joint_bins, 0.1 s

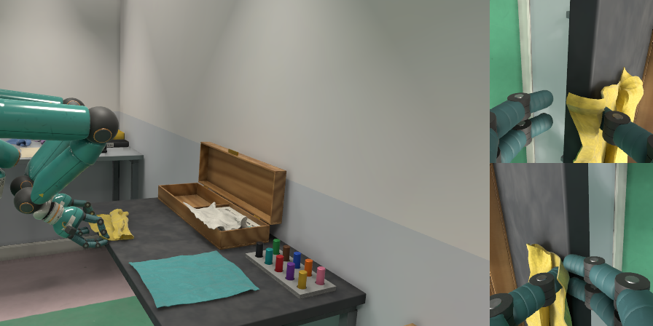R joints 105 23 -133 130 -163 96 157, 404 -99 7, 82 0 -58, -58 0 -82, 0, tips 0 -11 145, 12 1 147, -12 1 146. L joints 103 21 -135 128 -164 96 158, 401 98 -8, 81 -1 -58, 58 0 81, 32, tips 0 25 145, 12 -24 146, -12 -24 147. Torso joints 461. Base. Camera 143 -1377 508, 49 85 -19, 87 -48 6

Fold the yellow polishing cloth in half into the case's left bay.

128 128 128 128 128 128 128 0 128 128 128 128 128 128 128 128 128 129 129 128 129 128 127 127 30 128 128 128 128 128 128 128 128 128 128 128 128 128
